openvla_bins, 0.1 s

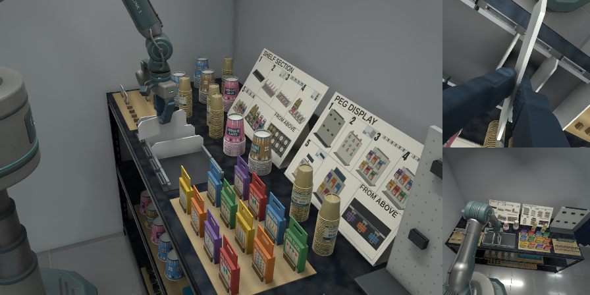R -190 -85 1359, -3 86 51, -62 -42 67, 3. Base. Camera 746, 2 -86 -51

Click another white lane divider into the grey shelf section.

135 143 116 128 138 134 0 128 128 128
